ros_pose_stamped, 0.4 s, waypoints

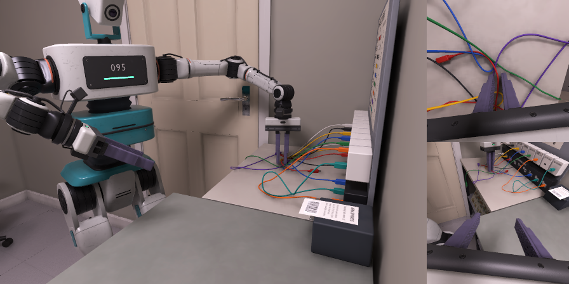R 400 -81 966, 18 82 -54, 98 -21 0, 80. L 439 482 821, 5 -7 -100, -82 -57 0, 16. Base. Camera 1013 -391 1193, -71 64 -27, 68 73 -4
right_pose: {position: {x: 0.4001, y: -0.0814, z: 0.9663}, orientation: {x: -0.682, y: -0.552, z: -0.374, w: 0.300}}
right_gripper: {position: 0.0796}
left_pose: {position: {x: 0.4394, y: 0.4819, z: 0.8208}, orientation: {x: 0.885, y: -0.463, z: 0.040, w: 0.020}}
left_gripper: {position: 0.0159}
base: {forward: 0.0000, left: 0.0000, turn_left: 0.000}

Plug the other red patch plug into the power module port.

right_pose: {position: {x: 0.4002, y: -0.0813, z: 0.9662}, orientation: {x: -0.682, y: -0.552, z: -0.374, w: 0.300}}
left_pose: {position: {x: 0.4394, y: 0.4820, z: 0.8198}, orientation: {x: 0.886, y: -0.462, z: 0.040, w: 0.020}}
left_gripper: {position: 0.0000}
